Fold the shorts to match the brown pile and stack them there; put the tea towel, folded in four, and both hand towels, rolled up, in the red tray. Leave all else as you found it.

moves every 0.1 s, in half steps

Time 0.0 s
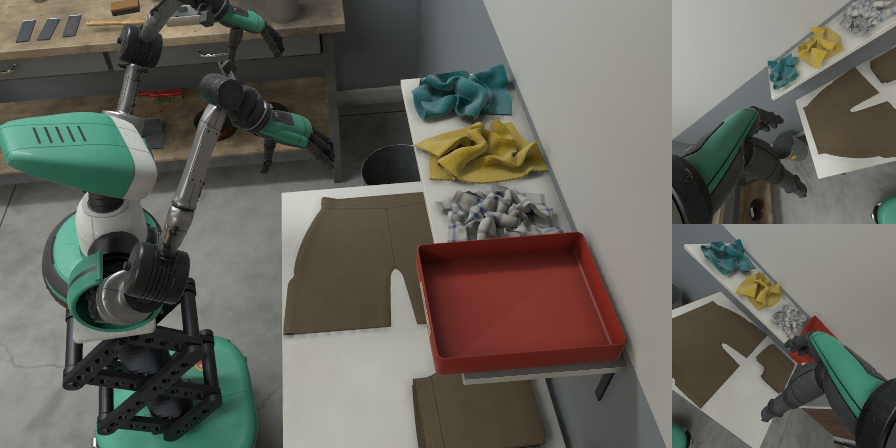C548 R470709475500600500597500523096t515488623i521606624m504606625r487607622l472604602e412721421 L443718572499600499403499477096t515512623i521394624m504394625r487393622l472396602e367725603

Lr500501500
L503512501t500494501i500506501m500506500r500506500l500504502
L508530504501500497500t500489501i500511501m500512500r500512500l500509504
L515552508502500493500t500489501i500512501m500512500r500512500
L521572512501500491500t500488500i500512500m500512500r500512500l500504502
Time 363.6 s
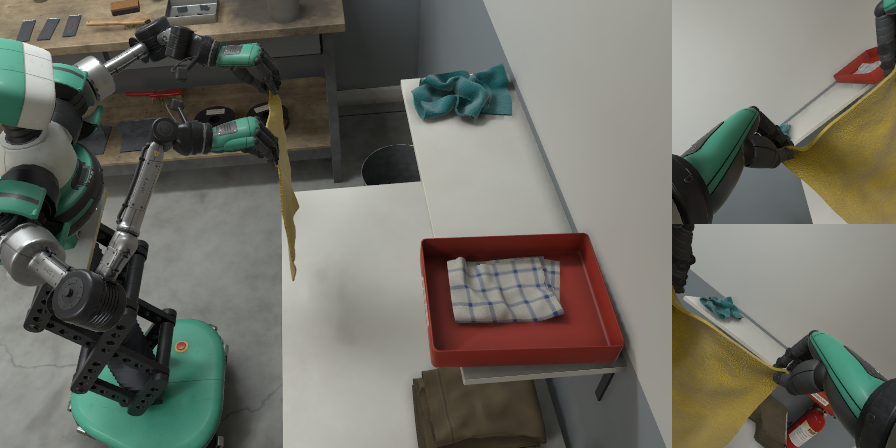C548 R455724499553584512582446519000t518539625i525551626m503546625r488547622l473549610e380732416 L453725552554584493417554511000t515462626i521449626m504447626r488453622l473451609e372735627

hold
hold
hold
hold
hold
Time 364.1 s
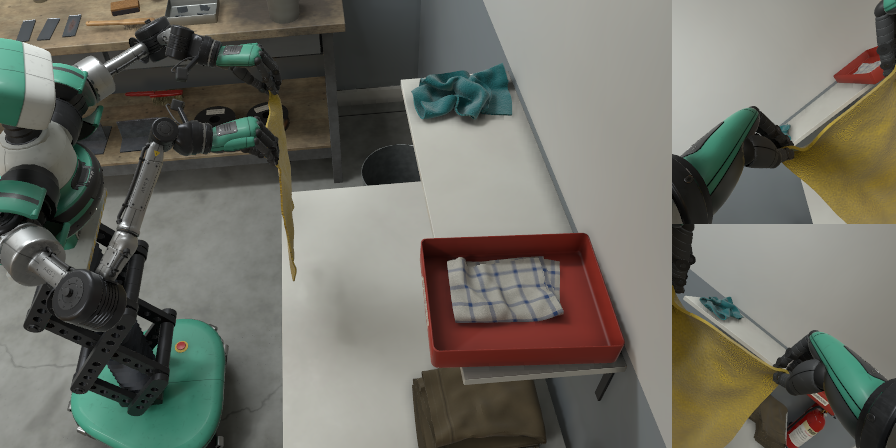C548 R455724499553584512582446519000t518539625i525551626m503546625r488547622l473549610e380732416 L453725552554584493417554511000t515462626i521449626m504447626r488453622l473451609e372735627

hold
hold
hold
hold
hold
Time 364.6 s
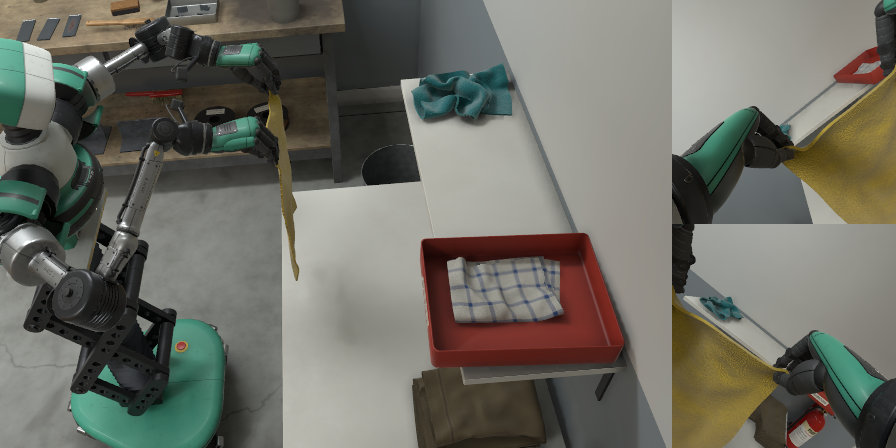C548 R455724499553584512582446519000t518539625i525551626m503546625r488547622l473549610e380732416 L453725552554584493417554511000t515462626i521449626m504447626r488453622l473451609e372735627

hold
hold
hold
hold
R492504501 L492504501
R485512501499500503500 L483510499501500502500
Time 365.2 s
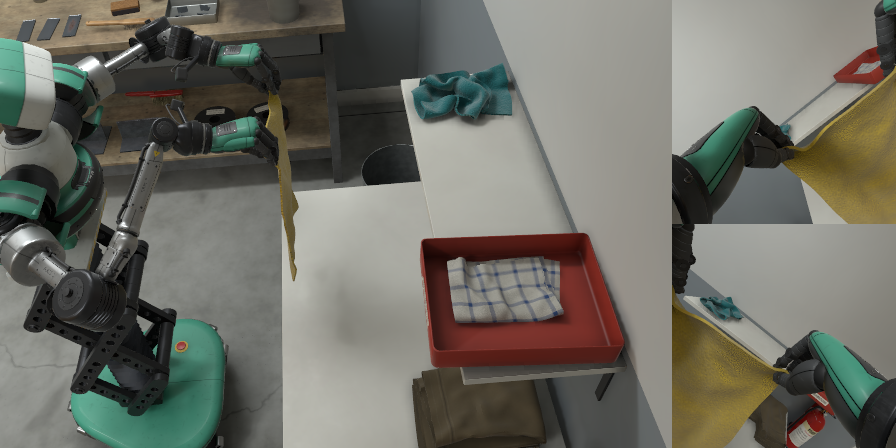C548 R455725500553584512582446519000t518539625i525551626m503546625r488547622l473549610e380732415 L452725552554584493417554511000t515462626i521449626m504447626r488453622l473451609e372735627

R477518499499500504500 L475518500501500504500
R473524501499500504500 L470524500499500504500
R471528501499498504500 L468528500500498506500
R471530501500498506500 L471528501
R473530501500500506500 L473530501502500506500
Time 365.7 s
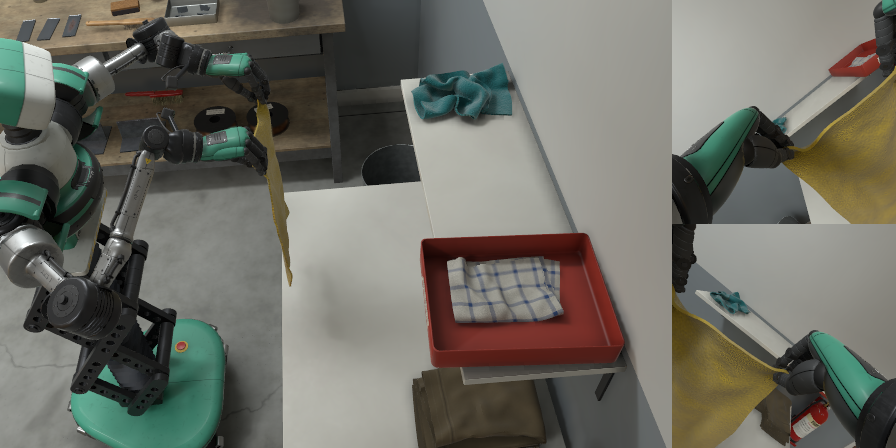C548 R448732499549586512584449520000t518539625i525551626m503546625r488547622l473549610e377734413 L445732552551586494415551510000t515462626i521448626m504447626r488453622l473451609e369737630

R475530502497500505500 L475532500500500506500
R479532501497500505500 L477532499500500506500
R481532500498500507500 L479532501502500506500
R482534502498498507500 L482532502502500506500
R482534502500498506500 L484534501500500506500
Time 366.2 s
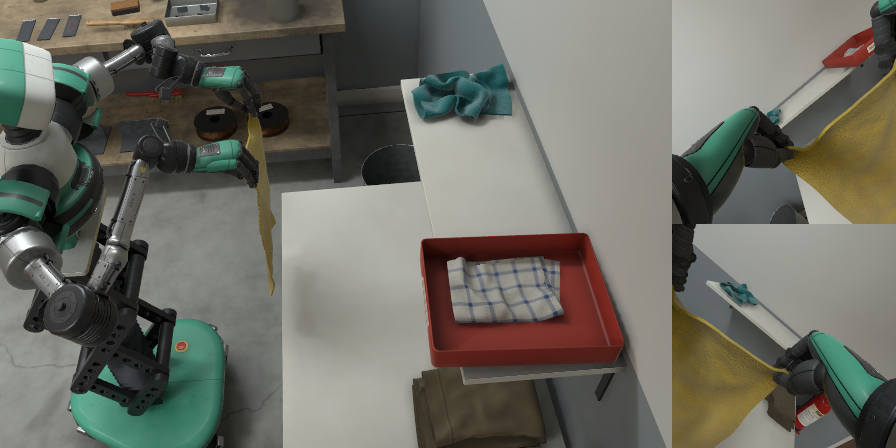C548 R442741500545589511586454521000t518539625i525551626m503546625r488547622l473549610e376737411 L438741552546588495412547510000t515462626i521448626m504447626r488453622l473451609e366740632

R482536502500500506500 L484536501501500508500
R484536501498500507500e494502496 L484536501501500508500e490502508
R484536503498500507500 L484538501500500506500
R486536503498500507500 L486538503502500506500
R488540502497500505500 L488540502502500506500
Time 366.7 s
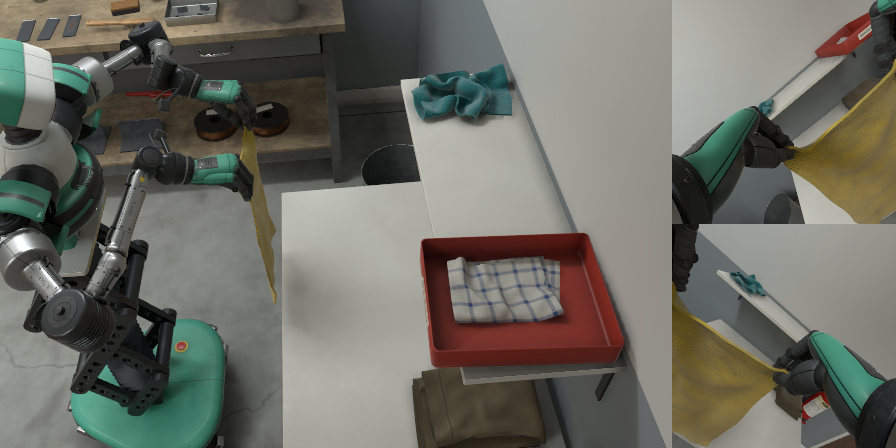C548 R438750500540591510589459521000t518539625i525551626m503546625r488547622l473549610e374739409 L434750552542591495410542510000t515462626i521448626m504448626r488453622l473451609e364742634

R492542501497500505500 L492540501500500506500
R496542501498500507500 L496542499500500506500
R498544501500500506500 L500542500502500506500
R498546501500500506500 L500546500502500506500
R500548500497500505500 L500548500500500506500
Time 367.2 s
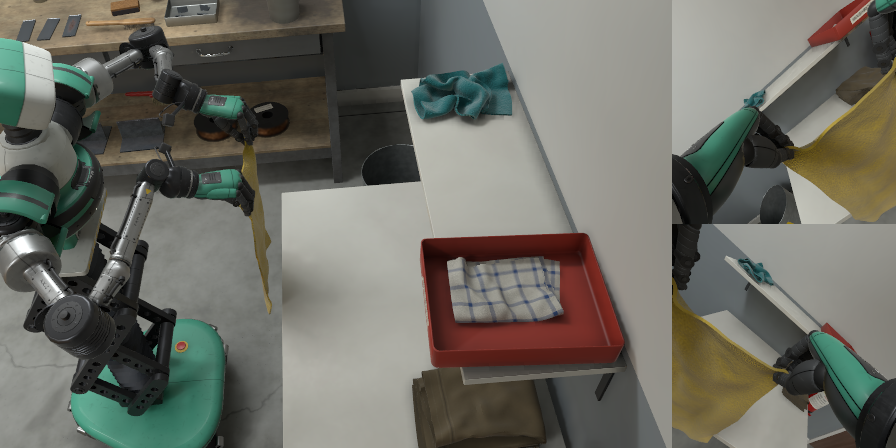C548 R436763500535593509591464522000t518539625i525551626m503546625r488547622l473549610e374743409 L433763553536593496407536511000t515461626i521448626m504448626r488453622l473451609e362746635

R500548500497500505500 L500550500500500506500
R500550500499500504500 L503550501502500506500
R500552500500500506500e497510499 L502552499502500506500e498510501
R502552499500500506500 L502552499500500506500
R510554499497500505500 L509552501
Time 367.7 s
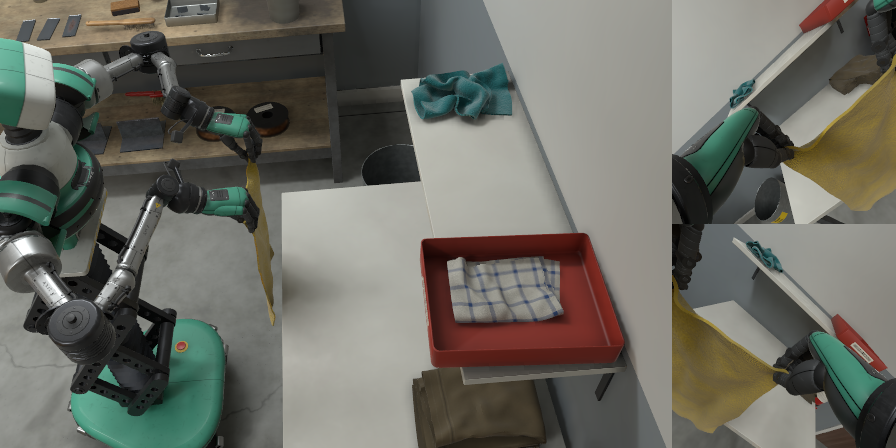C548 R436777500530595508593469522000t518539625i525551626m503546625r488547622l473549610e373747409 L433777553530595496405531511000t515461626i521448626m504448626r488453622l473451609e362750635

R517556501 L518554502501500504500
R530554502499500504500 L530556500501500504500
R539556502499500504500 L540556501499500504500
R547558501499500504500 L549558500499500504500
R551558502499500504500 L551558502501500504500
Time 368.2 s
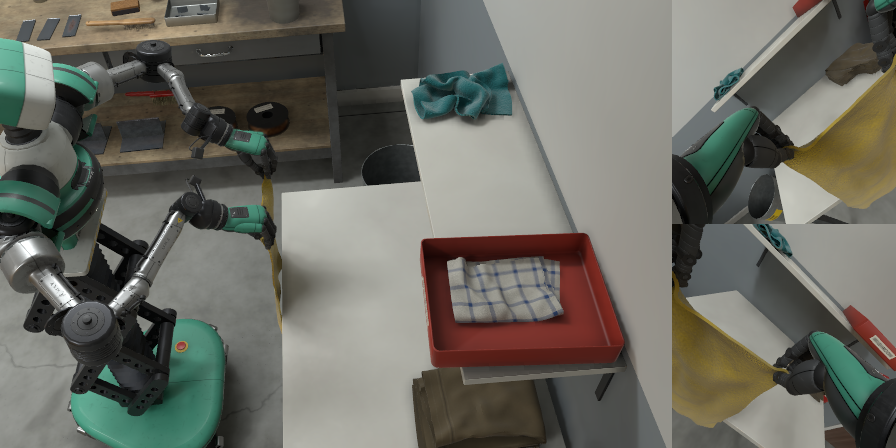C548 R445792501526596506594474523000t518539625i525551626m503546625r488547622l473549610e376753412 L441792553526596497404527511000t515461626i521448626m504448626r488453622l473451609e364756632

R549556502499500504500e518516521 L549556502501500504500
R547554503499500503500e518512523 L547554503499500504500
R545554502 L545554502
R543554502501500502500 L542554500501500502500
R543552502 L542554500e520514477
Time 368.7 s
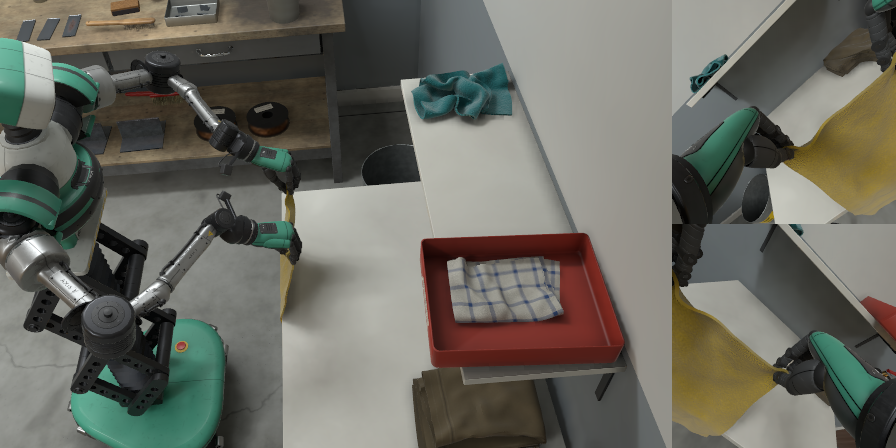C548 R456806502523597505595477523000t518539625i525551626m503546625r488547622l473549610e380758419 L453806554523597497403523511000t515461626i521448626m504448626r488453622l473451609e368761626

R543552502500500500500 L545552502
R542552500498500501500 L545550502501500502500
R543552502 L543550502
R543552502501500502500 L543552502
R542552500e518514534 L542554500500500500500
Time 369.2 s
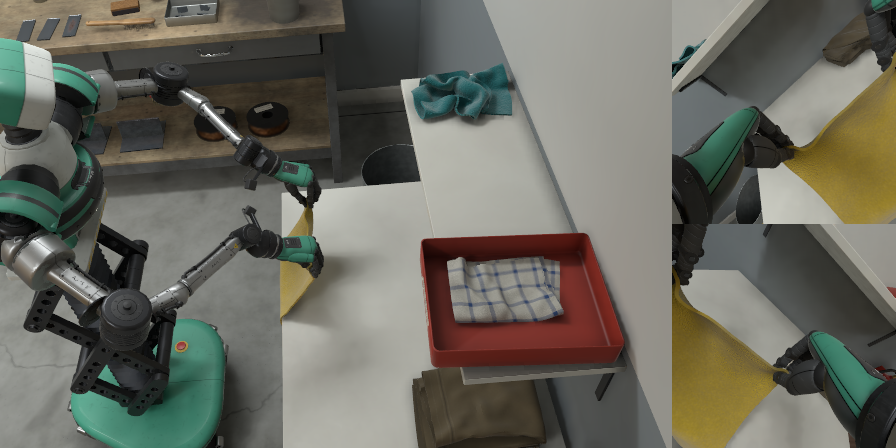C548 R469822502520598505595479523000t518539625i525551626m503546625r488547622l473549610e385763427 L466822555521598498403521511000t515461626i521448626m504448626r488453622l473451609e373766619

R540552501500500500500 L540552501
R540552501 L540554501
R540554501 L540554501500500500500
R539552502 L539552502
R530542502 L530544500
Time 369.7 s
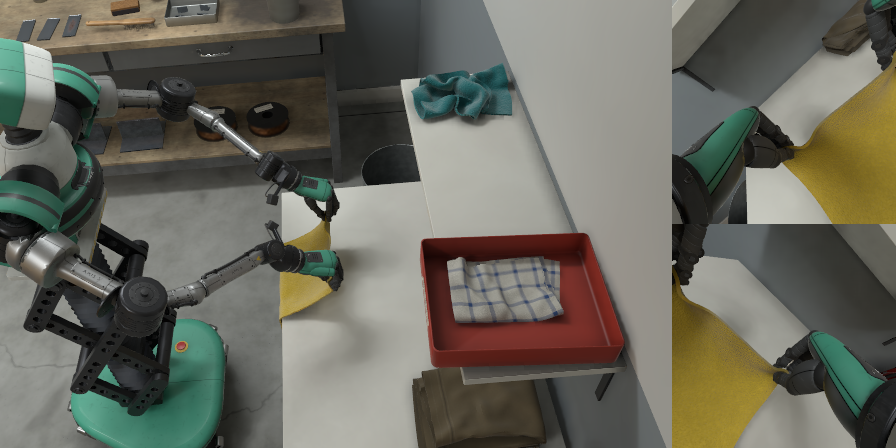C548 R480837503520598505595480523000t518539625i525551626m503546625r488547622l473549610e389768438 L477837555520598498403520512000t515461626i521448626m504448626r488453622l473451609e378771608

R522530501 L521532499
R513514500 L511514501
hold
hold
hold
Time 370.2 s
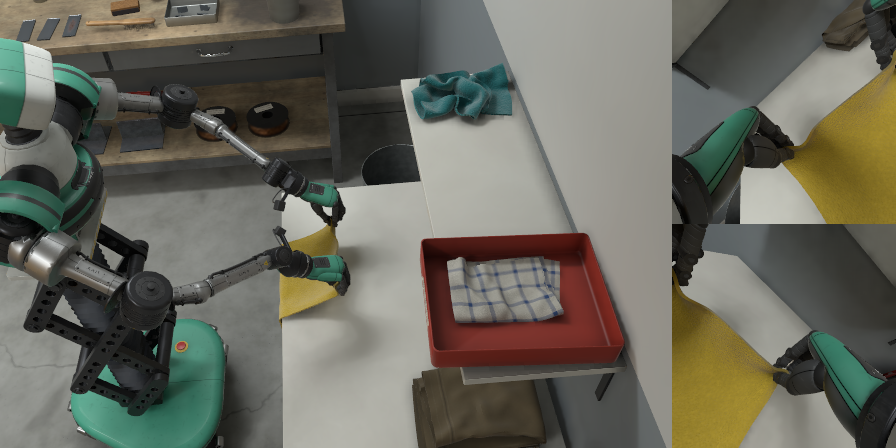C548 R483841503520598505595479523000t518539625i525551626m503546625r488547622l473549610e389770442 L480841556521598498403521512000t515461626i521448626m504448626r488453622l473451609e379773604

L500500500
R500500500 Le504494499
hold
hold
R498500501
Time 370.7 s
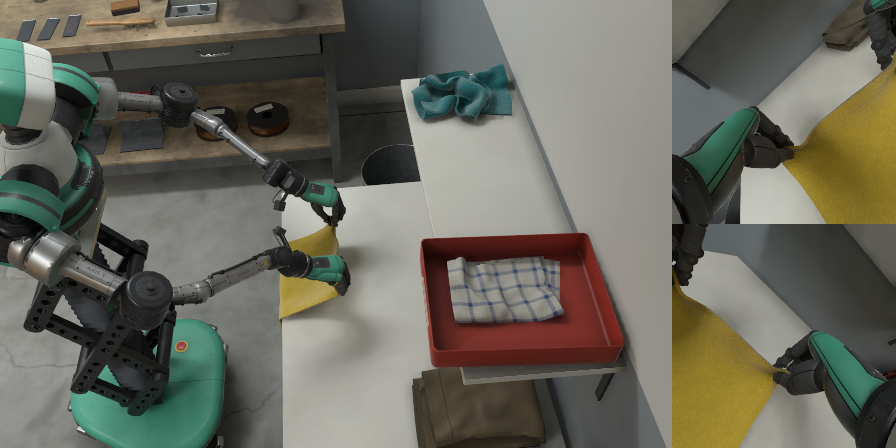C548 R483841503520598505595479523000t518539625i525551626m503546625r488547622l473549610e389770442 L480841556521598498403521512000t515461626i521448626m504448626r488453622l473451609e380772604

hold
hold
hold
hold
B504500500
